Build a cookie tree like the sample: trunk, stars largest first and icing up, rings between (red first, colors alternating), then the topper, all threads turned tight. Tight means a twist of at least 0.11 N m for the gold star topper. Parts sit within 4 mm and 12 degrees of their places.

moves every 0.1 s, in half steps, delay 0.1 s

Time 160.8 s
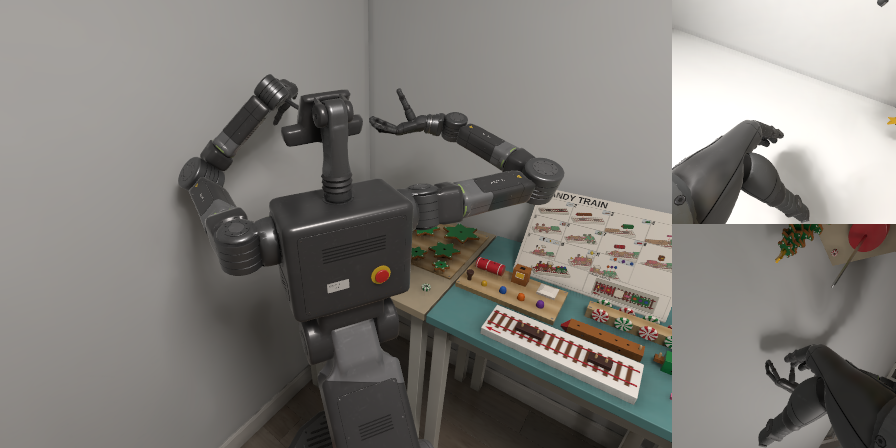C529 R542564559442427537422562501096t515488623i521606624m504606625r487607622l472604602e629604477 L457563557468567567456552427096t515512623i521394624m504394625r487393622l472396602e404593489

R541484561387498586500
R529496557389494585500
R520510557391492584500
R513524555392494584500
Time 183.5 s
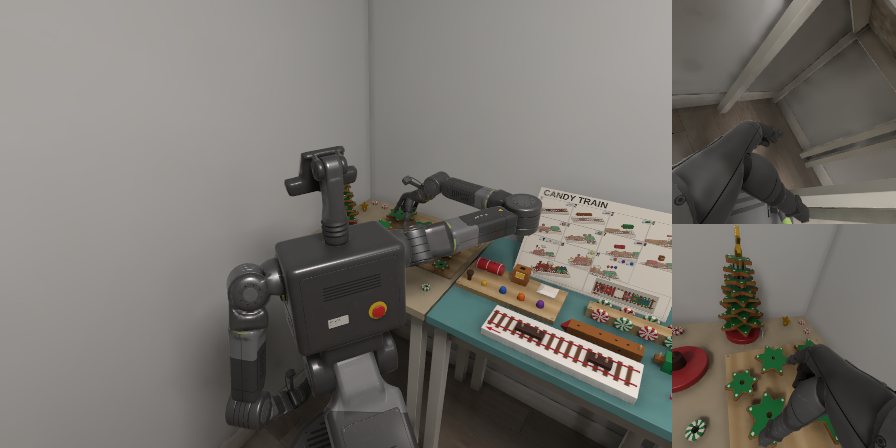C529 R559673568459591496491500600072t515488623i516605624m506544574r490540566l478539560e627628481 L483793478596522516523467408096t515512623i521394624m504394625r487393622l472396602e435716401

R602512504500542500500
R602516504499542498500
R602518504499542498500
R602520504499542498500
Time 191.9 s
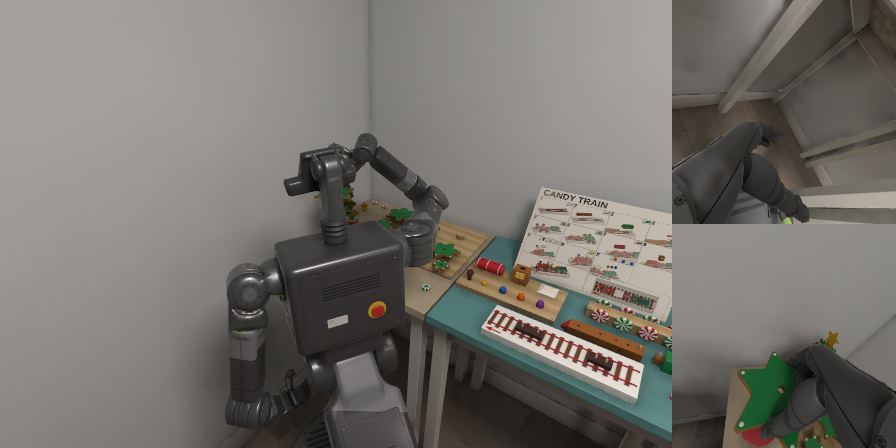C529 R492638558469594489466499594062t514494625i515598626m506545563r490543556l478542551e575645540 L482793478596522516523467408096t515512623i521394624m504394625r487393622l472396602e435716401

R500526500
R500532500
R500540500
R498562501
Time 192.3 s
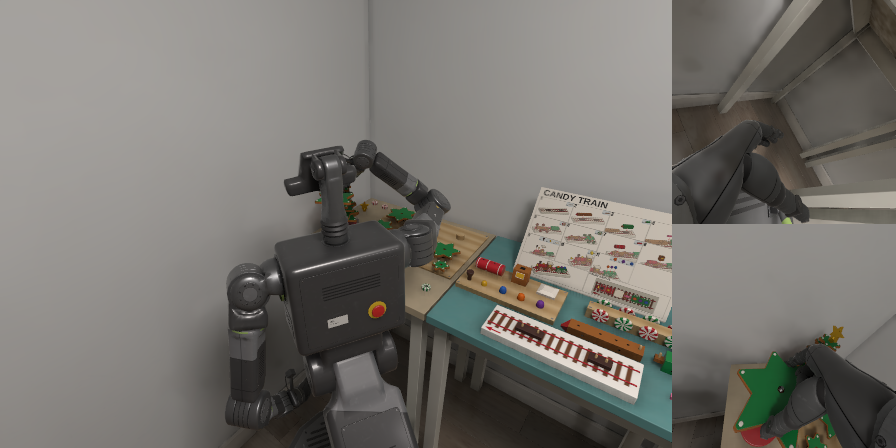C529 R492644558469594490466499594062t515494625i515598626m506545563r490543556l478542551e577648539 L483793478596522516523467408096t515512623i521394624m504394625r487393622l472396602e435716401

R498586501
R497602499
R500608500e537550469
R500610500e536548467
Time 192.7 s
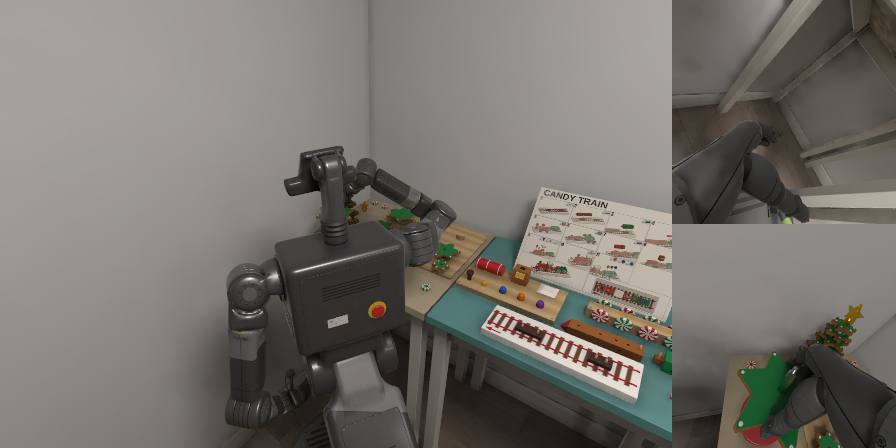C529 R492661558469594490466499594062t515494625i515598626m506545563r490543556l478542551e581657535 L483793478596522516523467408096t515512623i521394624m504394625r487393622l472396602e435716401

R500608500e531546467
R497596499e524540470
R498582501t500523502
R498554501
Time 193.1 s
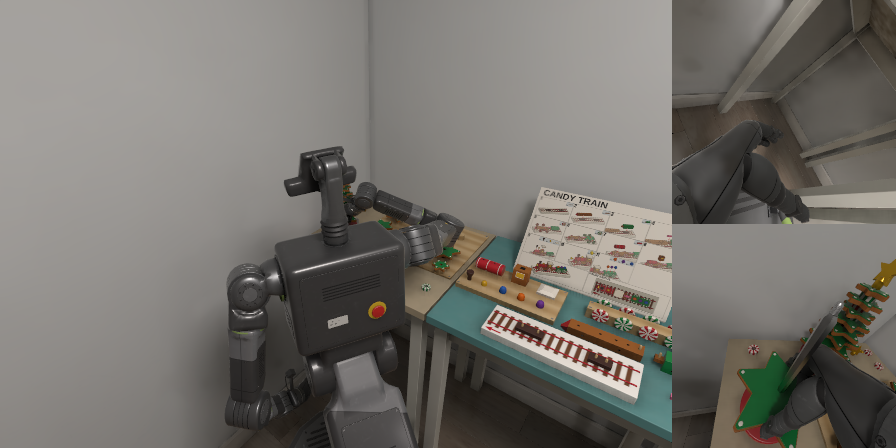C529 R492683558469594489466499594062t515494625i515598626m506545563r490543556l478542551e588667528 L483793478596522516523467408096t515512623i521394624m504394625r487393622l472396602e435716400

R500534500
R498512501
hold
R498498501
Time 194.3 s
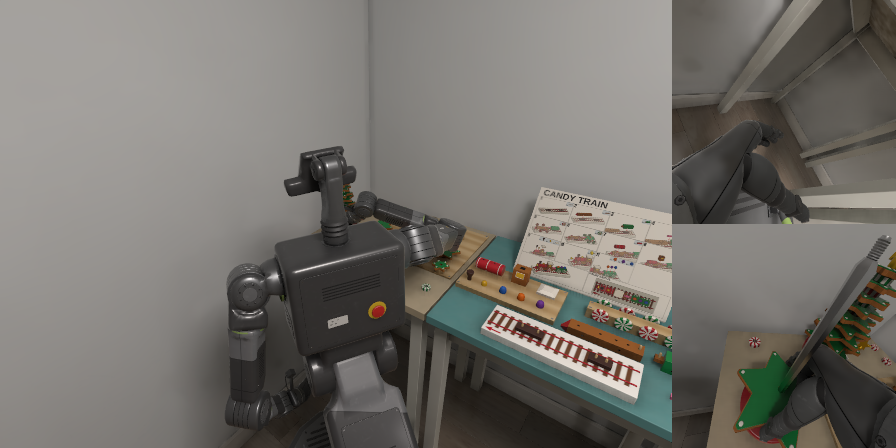C529 R492688558469594490466499594066t515492624i515600625m506545563r490543556l478542551e589669527 L483793478596522516523467408096t515512623i521394624m504394625r487393622l472396602e435716400

R507454506500502500500t500499500m500500501
R519450514500504500500t500498499i500502499m500499505r500499502l500500503
R548452531498512501500i500502499m500498507r500498506l500499504
R573458549498518501500i500503500m500498508r500498504l501498506
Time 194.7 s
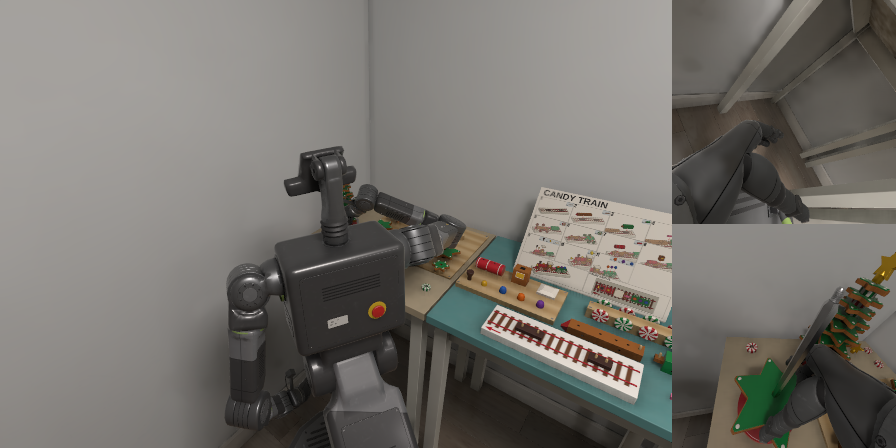C529 R494680559468594490467499595068t515490624i515601625m506545564r490543556l478542552e589666528 L483793478596522516523467408096t515512623i521394624m504394625r487393622l472396602e435716400

R591466565498524501500m500500506r500498506l501499503
R591474574500526500500m500501504r500499505l500500502
R588486586501528502500l500500502
R577496593499530503500r500500502
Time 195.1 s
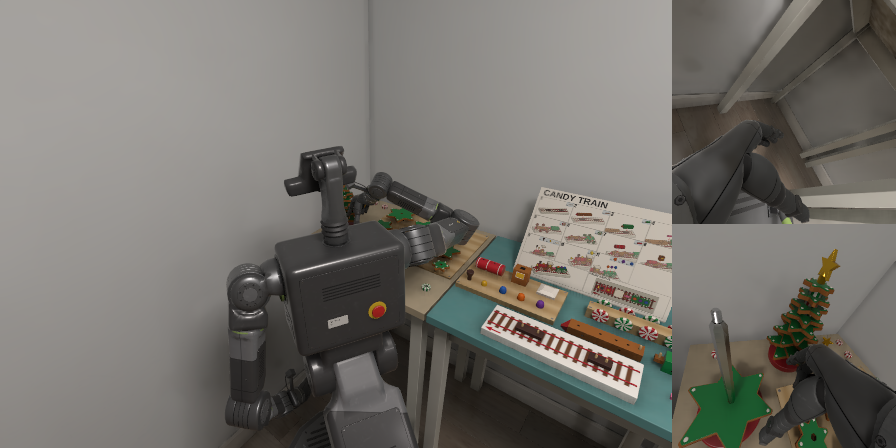C529 R512673573466594495484500599069t515489623i515603625m506544573r490540564l478540557e600659522 L483793478596522516523467408096t515512623i521394624m504394625r487393622l472396602e435716400

R570506601499532503500m500500501r500500501
R560512603501532502500r500500501e495496504
R553514608501532502500t500499500l500499501
R548516610501532502500
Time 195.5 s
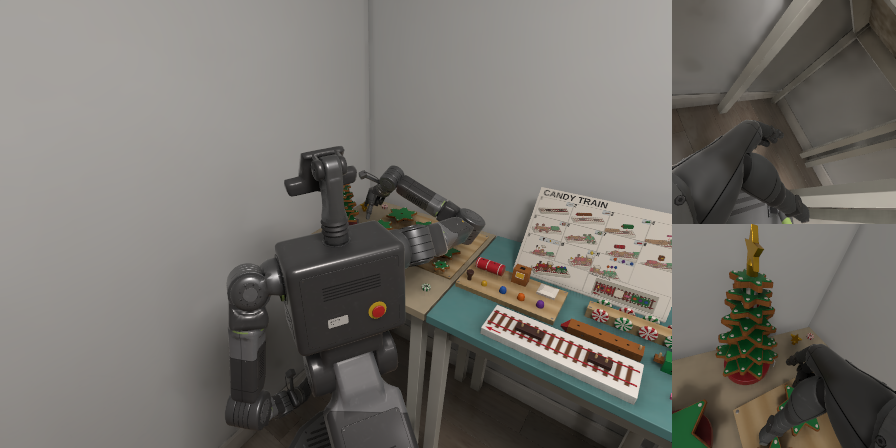C529 R526674592464593502505500600069t515490623i515603625m506544574r490540566l478540558e600659522 L483793478596522516523467408096t515512623i521394624m504394625r487393622l472396602e435716401

R544522612501532502500
R542524613503530501500l501500501
R540526613503528501500
R540528611503526501500
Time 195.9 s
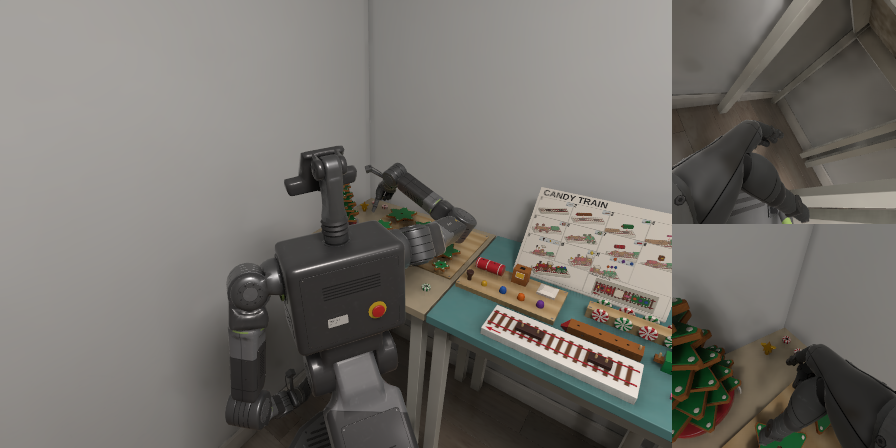C529 R536679615463593509525501597069t515489623i515603625m506544574r490540566l479539560e592661528 L483793478596522516523467408096t515512623i521394624m504394625r487393622l472396602e435716401

R537532610503524503500
R536536609503522503500
R535538607503522501500
R531538598503520501500
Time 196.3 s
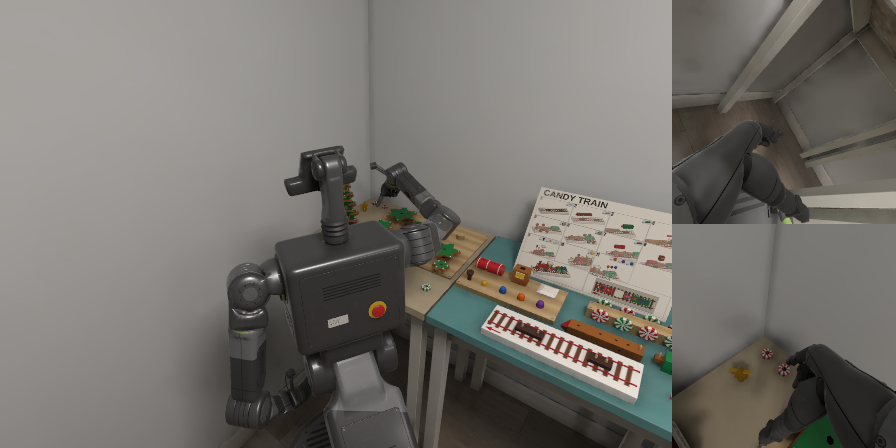C529 R543684634463592514538501593070t515489623i515603625m506544574r490540566l479539560e583661534 L483793478596522516523467408096t515512623i521394624m504394625r487393622l472396602e435716401

R519534570504514500500
R509528540504508498500
R503514516
R498502505502502499500
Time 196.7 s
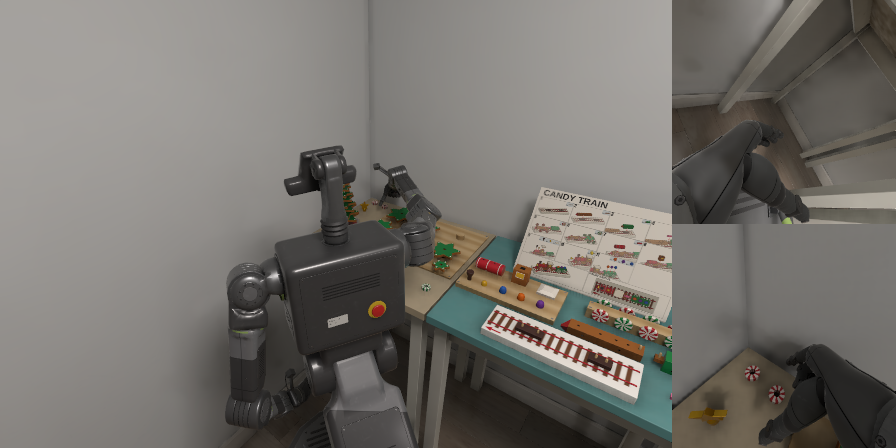C529 R548692648464591518547501588070t515489623i515603625m506544574r490540566l479539560e569657540 L483793478596522516523467409096t515512623i521394624m504394625r487393622l472396602e435716401

hold
hold
hold
hold
hold
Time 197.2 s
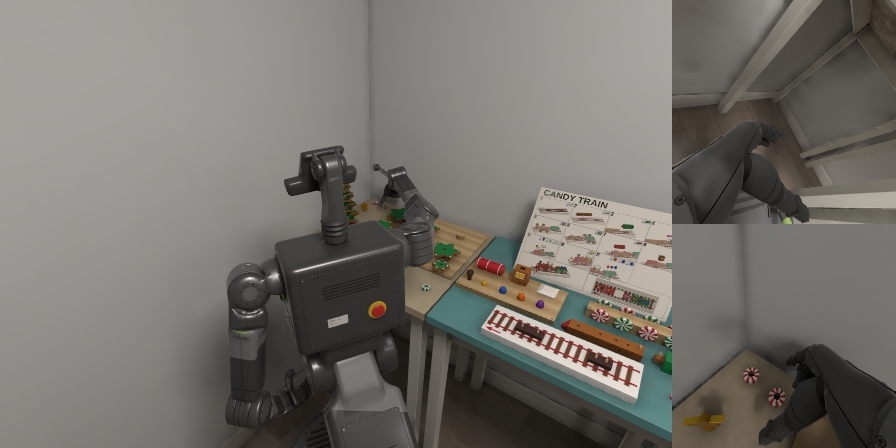C529 R548693649464591519547500588070t515489623i515603625m506544574r490540566l479539560e568657541 L483793478596522516523467409096t515512623i521394624m504394625r487393622l472396602e435716401

R497496499
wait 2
R499498498t500509501i500494501
R499500498t500515501i500489501
R499502498t500514501i500489500
R499504498t500512500
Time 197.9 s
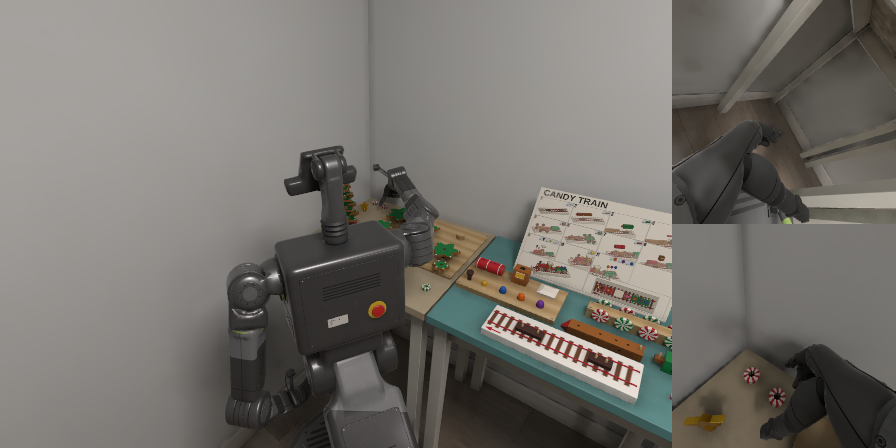C529 R548693649464591519547500588058t515497624i515596627m506544574r490540566l479539560e568657541 L483793478596522516523467408096t515512623i521394624m504394625r487393622l472396602e435716401

R499512498t500512500i500493499
R499520498t500512500i500489500
R499526498t500511500i500488500
R497528499t500510500i500488500
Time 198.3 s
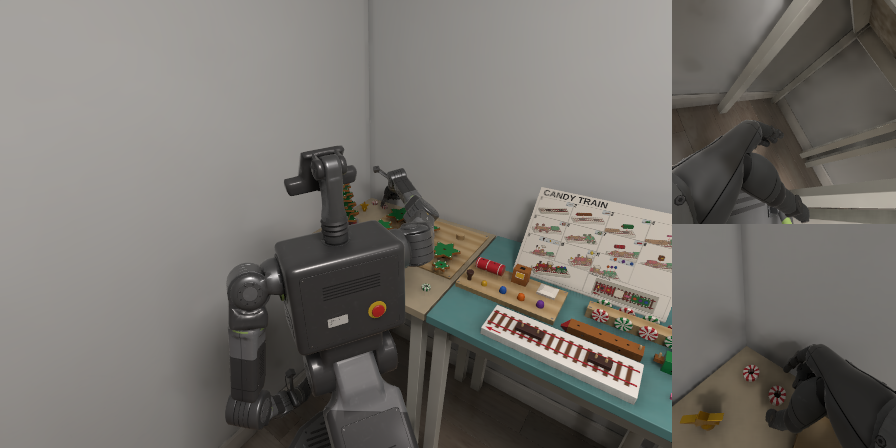C529 R549695649464591519547500588037t515512625i515584625m506544574r490540566l479539560e568658540 L483793478596522516523467408096t515512623i521394624m504394625r487393622l472396602e435716401

R497522499t500509500i500488500
R497514499t500508500i500488500
Rt500509500i500492500
R499498498t500504500i500494500
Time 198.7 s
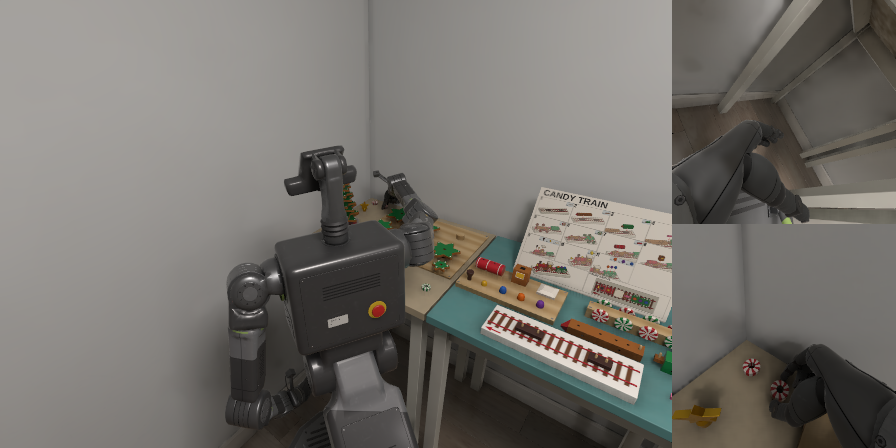C529 R548700649464591519547500588016t515524625i515568626m506544574r490540566l479539560e567660540 L483793478596522516523467409096t515512623i521394624m504394625r487393622l472396602e435716401

R499484498t500501499i500497499
R499470498t500506498i501491498m500500499r500500498l500500498
R494450492500498500500t500510497i501489497m500500497r500500497
R487440480500492500500t500507498i501494498l501500497e534488494
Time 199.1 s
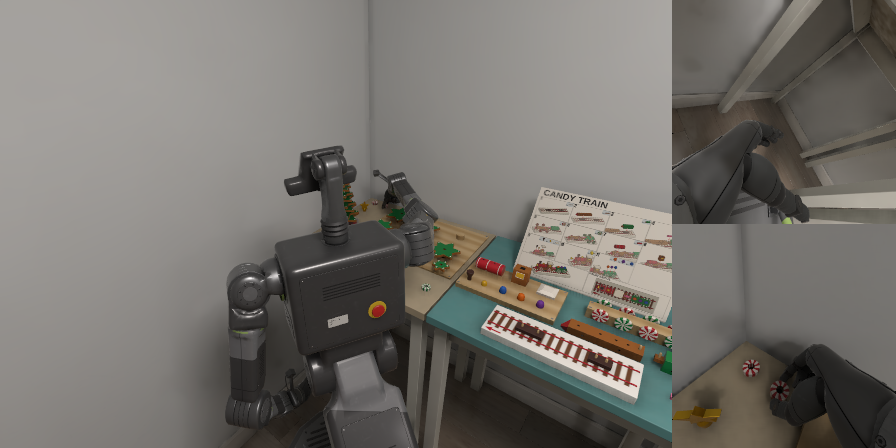C529 R548698649464591519548500588015t515525624i515566625m506544574r490540566l479539560e567659540 L483793478596522516523467409096t515512623i521394624m504394625r487393622l472396602e435716401

R475430457500482500500t500507499i501494499m500500497r500500497
R465426434500474500500i501493498m500500497r500500497l501500497
R456428419500468500500t501509498i501491498m500500497r500500497
R452428414500466500500t501511497i501489497m500500497r500500497l500500498
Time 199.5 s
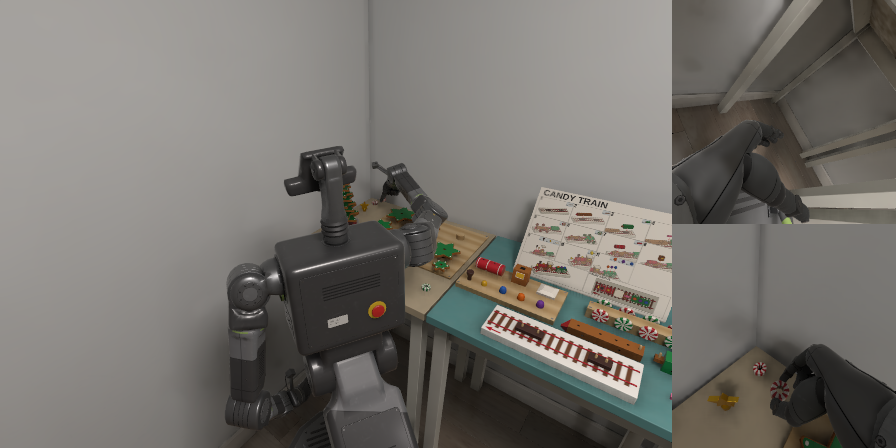C529 R543684640462591515536500593014t515525624i515565625m507544570r490540562l479539556e580658536 L483793478596522516523467409096t515512623i521394624m504394625r487393622l472396602e435716400

R448430411498466501500t501512497i502488497m500500497r500500497l500500498
R447430414498470501500t501513497i502487496m500500497l500500498
R447434412498472501500t501514497i502485496m500500497r500501498l500501498
R445434413498474501500m500500497
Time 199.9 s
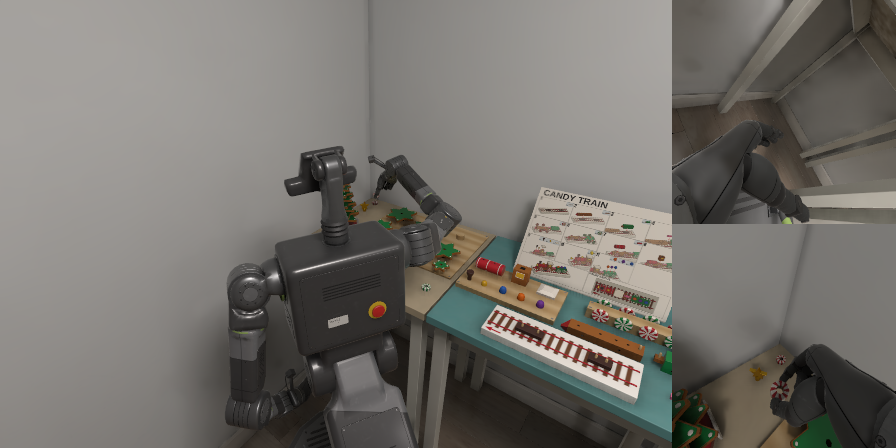C529 R533671623460591507516499599014t515526624i515565625m507544566r490540559l479539553e587658532 L483793478596522516523467408096t515512623i521394624m504394625r487393622l472396602e435716400

R444434411500472500500i502486496m500501498r500501499l500501499
R445434413500472500500t501515496m500501498r499501499l500501499e512480497
R444434411498470501500e507478501
R444434411498468501500e500478504
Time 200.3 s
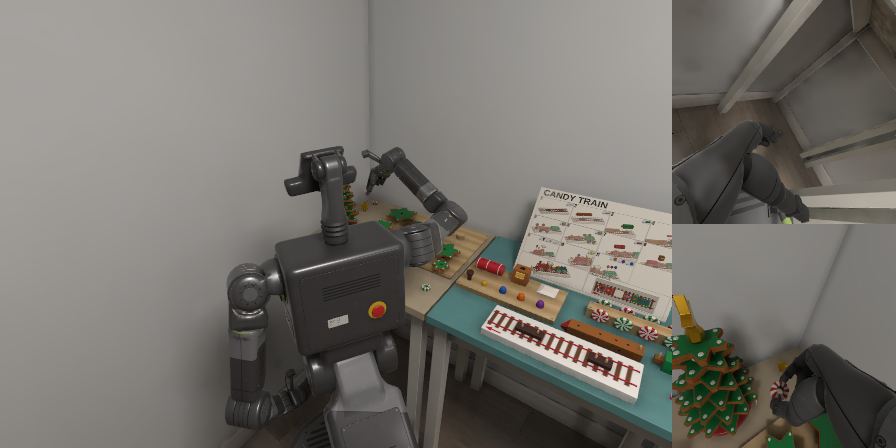C529 R524660608459591501501499600014t515526624i515565625m507545563r490541557l478541552e590656531 L483793478596522516523467408096t515512623i521394624m504394625r487393622l472396602e435716401

R443438414498466501500r500501499l500501499e491480510
R442436412500464500500
R440444411498466501500
R438444407498466501500
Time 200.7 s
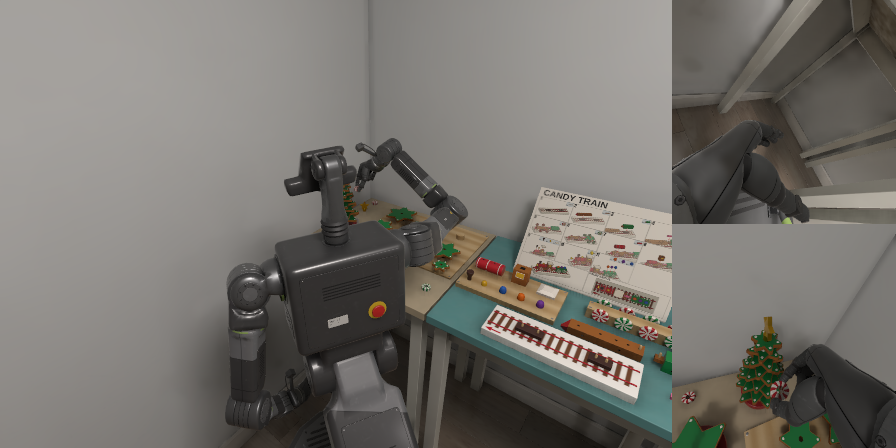C529 R514648590460591492480500598014t515526624i515565625m507545562r490542556l478542551e589652533 L483793478596522516523467408096t515512623i521394624m504394625r487393622l472396602e435716401

R435450406498468501500
R436456408500472500500
R437462410500474500500
R443472418499476498500
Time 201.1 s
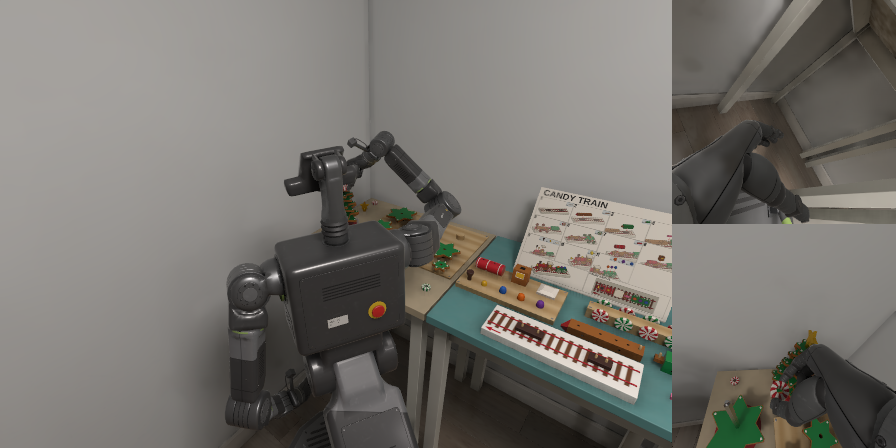C529 R502639572463591484459500591014t515526624i515565625m507545562r490542556l478542551e584649536 L483793478596522516523467408096t515512623i521394624m504394625r487393622l472396602e435716401

R455486437498482501500
R472500460498488501500
R487504484t500513497i502487496r500501500
Rt500509498i501492498
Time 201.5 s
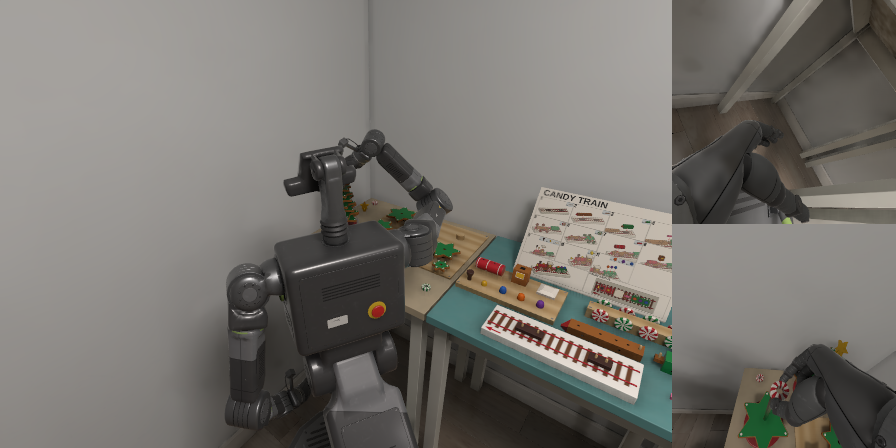C529 R493636559465591479448500586014t515526624i515565625m507545562r490542556l478542551e578647539 L482793478596522516523467408096t515512623i521394624m504394625r487393622l472396602e435716401

Rt500506499i501494499m500500501l500500501
Rm500500502r500500501l501499501
Ri501493498
Rl501499501
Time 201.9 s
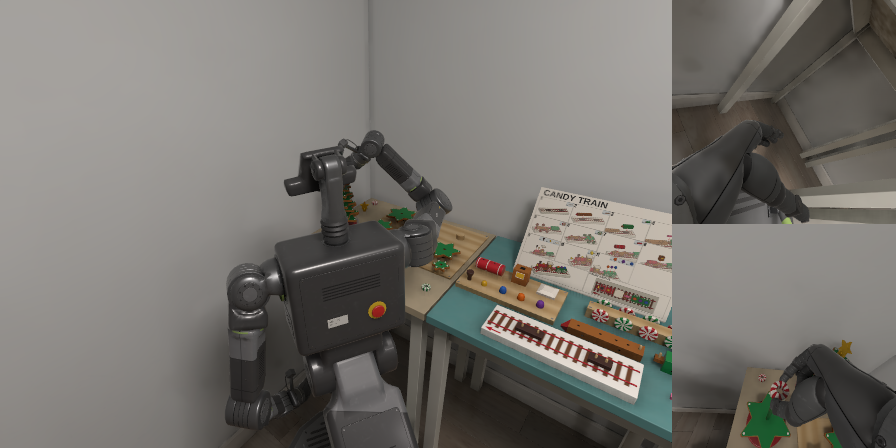C529 R493636558465591479448500585015t515525624i515566626m507545563r490543556l478542551e578648539 L483793478596522516523467408096t515512623i521394624m504394625r487393622l472396602e435716401

hold
R500500500
hold
hold
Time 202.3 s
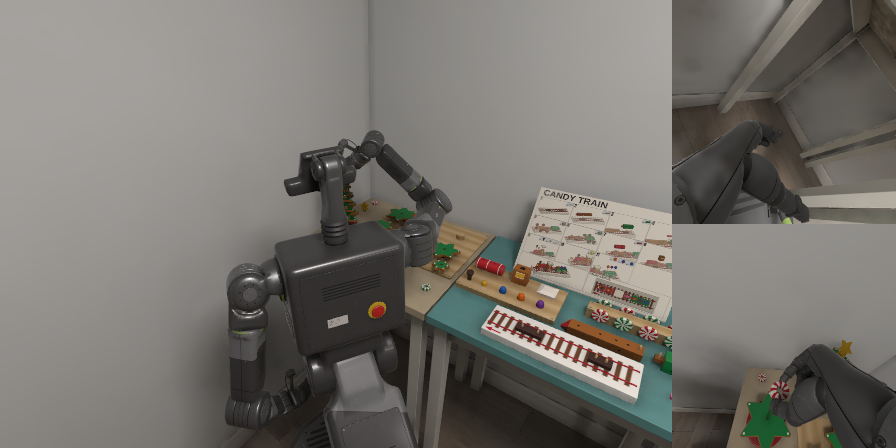C529 R493636558465591478448500585015t515525625i515565625m507545564r490542557l479541552e578648539 L483793478596522516523467408096t515512623i521394624m504394625r487393622l472396602e435716401

hold
R496500500
R494504501
R494510501
R496518502
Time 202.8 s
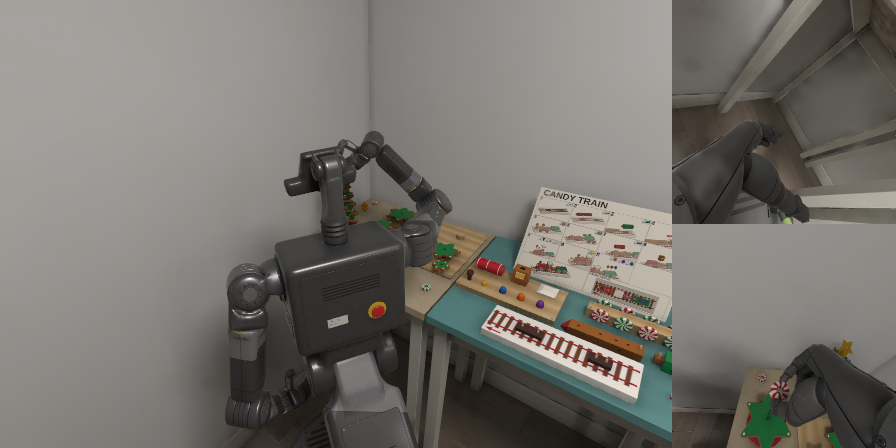C529 R493637558465591478448500585015t515525625i515565625m507545564r490542557l479541552e578648539 L483793478596522516523467408096t515512623i521394624m504394625r487393622l472396602e435716401

R498522501
R498526501
R497528499
R497538499
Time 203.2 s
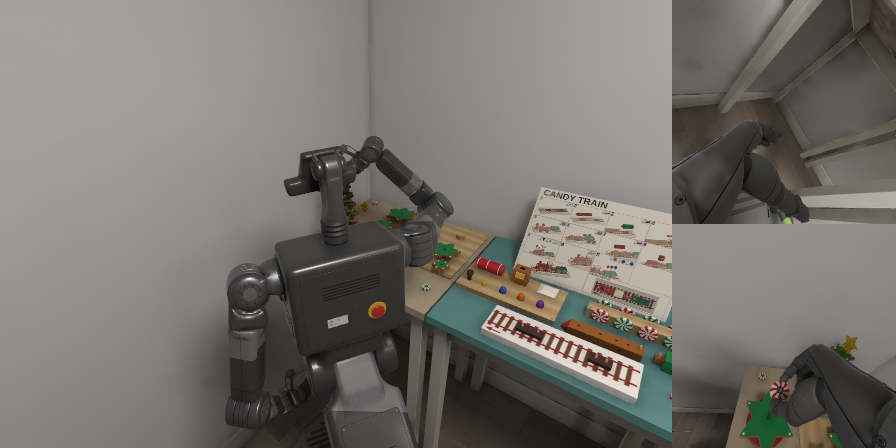C529 R492641558465591479448500585015t515525625i515565625m507545564r490542557l479541552e579650538 L483793478596522516523467408096t515512623i521394624m504394625r487393622l472396602e435716401

R498558501
R498582501
R500598500
R499606498
